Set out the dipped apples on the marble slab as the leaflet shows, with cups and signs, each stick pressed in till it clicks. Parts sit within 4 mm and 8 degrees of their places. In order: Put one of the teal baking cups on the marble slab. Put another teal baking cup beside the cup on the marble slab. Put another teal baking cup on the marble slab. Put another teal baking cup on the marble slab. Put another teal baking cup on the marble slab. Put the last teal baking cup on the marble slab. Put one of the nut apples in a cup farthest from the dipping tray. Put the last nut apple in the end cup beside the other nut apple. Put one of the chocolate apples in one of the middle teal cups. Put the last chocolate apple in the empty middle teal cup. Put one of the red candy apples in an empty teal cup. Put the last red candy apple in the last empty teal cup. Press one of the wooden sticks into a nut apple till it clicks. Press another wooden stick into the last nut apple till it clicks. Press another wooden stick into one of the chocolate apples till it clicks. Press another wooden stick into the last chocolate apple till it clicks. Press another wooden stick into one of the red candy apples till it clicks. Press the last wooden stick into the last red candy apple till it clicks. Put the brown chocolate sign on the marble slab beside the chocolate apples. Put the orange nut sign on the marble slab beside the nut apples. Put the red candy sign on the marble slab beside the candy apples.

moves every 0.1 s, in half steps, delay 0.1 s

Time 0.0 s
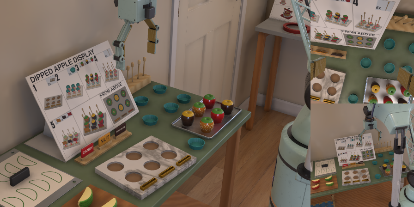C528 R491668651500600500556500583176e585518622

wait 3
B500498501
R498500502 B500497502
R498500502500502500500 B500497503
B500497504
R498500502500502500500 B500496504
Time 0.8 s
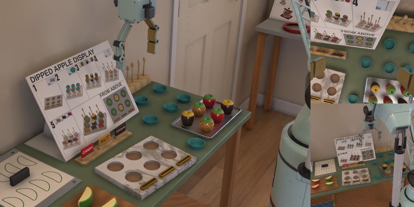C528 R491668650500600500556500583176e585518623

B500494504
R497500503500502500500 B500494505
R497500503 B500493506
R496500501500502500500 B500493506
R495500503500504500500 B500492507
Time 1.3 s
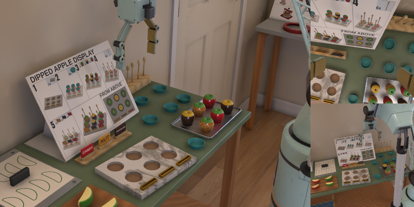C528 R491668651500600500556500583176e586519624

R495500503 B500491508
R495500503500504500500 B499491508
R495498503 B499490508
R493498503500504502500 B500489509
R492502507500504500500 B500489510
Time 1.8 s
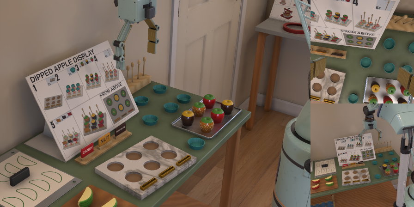C528 R491668651500600500556500583176e587519627

R495500505500504500500 B499488510
R493500503500504500500 B499488511
R493500505500504500500 B499487511
R489502504500504500500 B499487512
R491500506500504500500 B499486512
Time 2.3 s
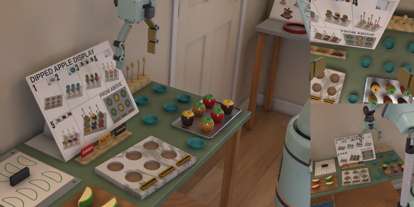C528 R491668651501600500556499583176e588520630

R491500506500506502500 B499485512
R491500506500506502500 B498485512
R491500506500504500500 B498485513
R489500506500504500500 B498485514
R486502507500506500500 B498484514
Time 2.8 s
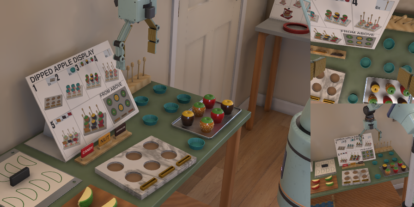C528 R491668651500600500556499583176e590521634

R488498508500506502500 B498483514
R486500509500506502500 B497483514
R488500508500506500500 B497483514
R487502505500506500500 B497483514
R484502509500506500500 B497483515
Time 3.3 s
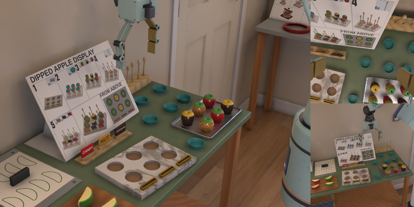C528 R491668651500600500556499583176e591523639

R486498509 B497483515
R483500511500506502500 B496483515
R486500509500506502500 B496482515
R484500509500506500500 B496482515
R481502510500506500500 B496483515
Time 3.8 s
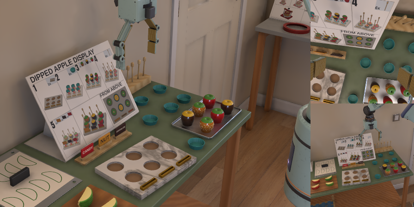C528 R491668651500600500556500583176e593524643

R484500509500506500500 B496483515
R483500511500506502500 B495483516
R483500511500506502500 B495482515
R483498511500506502500 B495483515
R481502512500506500500 B495483515
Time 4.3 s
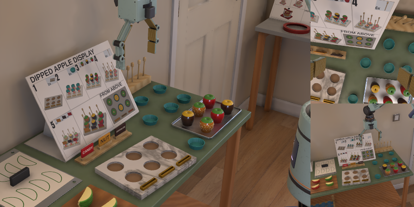C528 R491668652500600500556500583176e594526648

R484500507500506500500 B495483515
R481502512500506500500 B494484515
R483500511 B494484514
R481500510500506502500 B495484514
R481500512500506502500 B495484514
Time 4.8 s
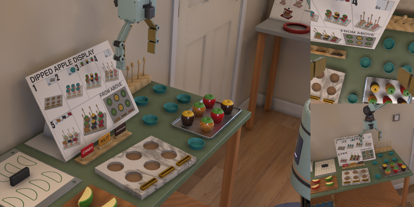C528 R491668651500600500556500583176e595529652

R483498511500506502500 B494485514
R483500511500504500500 B494486513
R483500511500504500500 B494486513
R481502512500506500500 B494486513
R484500509 B495486512
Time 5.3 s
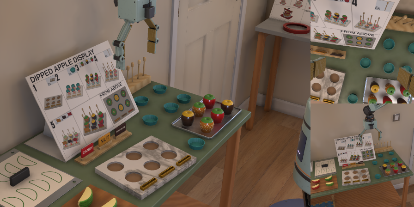C528 R491668651501600500556500583176e596531655

R481500510500504502500 B495487512
R483500511500504502500 B494488511
R486500509500506500500 B494489511
R485502511 B495489510
R486502509500504500500 B496489510
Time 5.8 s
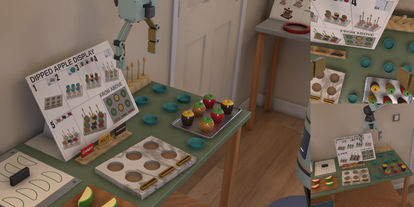C528 R491668651501600500556500583176e597533658

R486500509500504502500 B495490510
R486500507500504502500 B495491509
R488500508 B496491509
R488500510502502500500 B496492508
R489500506500504500500 B496492507
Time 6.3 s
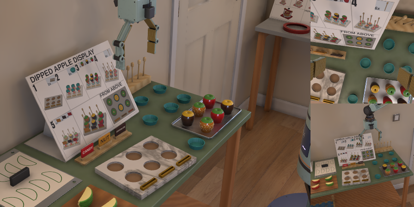C528 R491668652500600500556500583176e598534660

R489498506 B496493507
R490502508500502500500 B496494506
R493500503 B497494506
R491502506500502500500 B498495505
R495500505500502500500 B497496504
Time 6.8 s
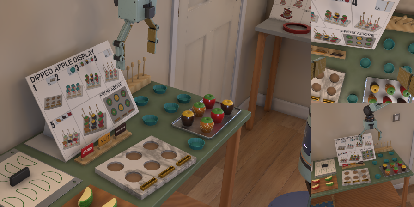C528 R491668652501600500556500583176e598536662

R495498503 B497496504
R495500503500502502500 B499496503
B499497502
R498500502 B499499502
B499499502
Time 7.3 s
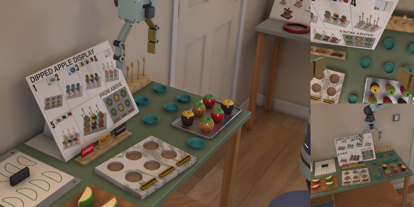C528 R491668651500600500556500583176e599536663

hold
hold
hold
hold
hold
R517524497500502500500
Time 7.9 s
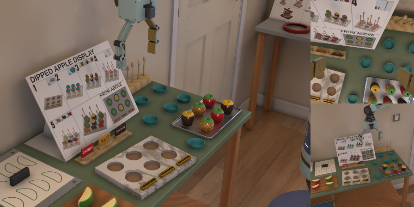C528 R491668651500600500556500583176e599536663

R536550495500504500460
R544578493500506500460
R544592493500510500460
R538602494500510500500
R529604496500510500460
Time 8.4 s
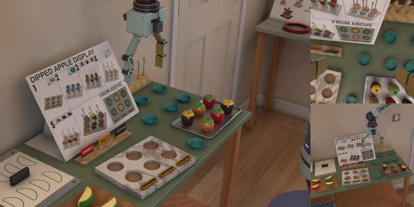C528 R500686650500600500561500579156e598537661

R521604498500510500460
R515602499500510500460
R506580499500506500460
R504556499500502500468
R502528500
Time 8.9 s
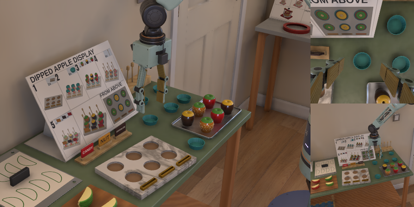C528 R504711650501600500566500575084e588545660

hold
hold
hold
R498512500
R498522498500498502500
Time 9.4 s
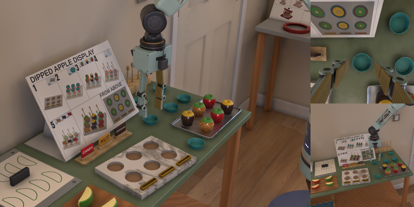C528 R505713650500600500566500575073e587546660

R498530498
R500526500
R500522502
R502516500500502500481
R500508500
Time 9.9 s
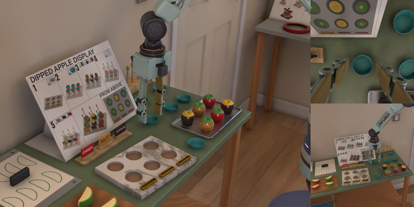C528 R505720650500600500566500575073e584549659

R500506500
R500504500
hold
hold
R500504500500498500495
hold
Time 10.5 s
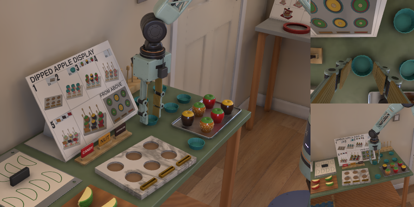C528 R505721649500600500566500575058e584549659

hold
R491488476
R482474449
R474468421
R467476403
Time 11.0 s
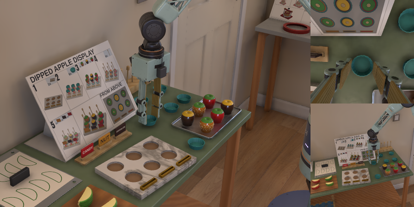C528 R502717643500600500566500575058e584549654

R462482392
R462484392
R464486392
R462488390
R462488390
